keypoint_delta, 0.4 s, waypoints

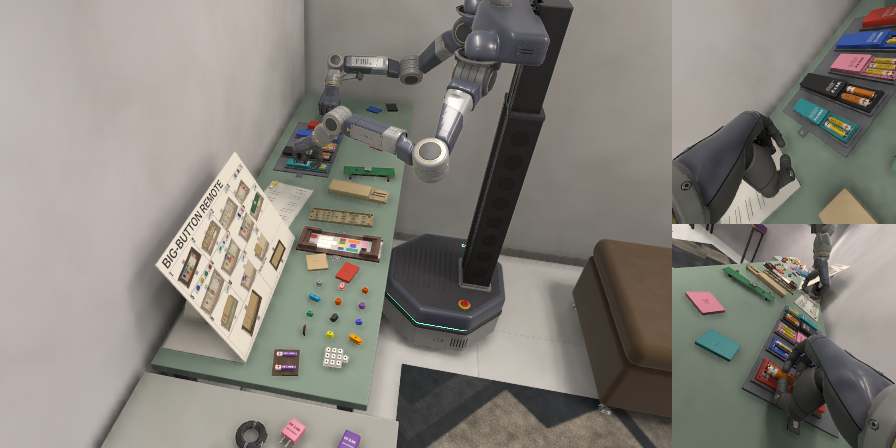R 17 886 1695, 2 98 -21, -19 -20 -96, 2, tips 18 34 106, 19 58 108, 6 45 64, -10 42 57, -22 41 52. L -64 846 1323, 0 100 1, 85 0 -53, 4, tips 17 -33 106, 18 -61 108, 7 -43 74, -10 -40 66, -22 -39 59. Base. Camera 915, 2 63 77, 100 -3 0

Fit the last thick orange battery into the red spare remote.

R500500500499499496501501504t501504498i501497498m500500500r500500500l500500500 L392531476493501505500500499t500500500i499500500m500501500r500500500l500500499 B500500500
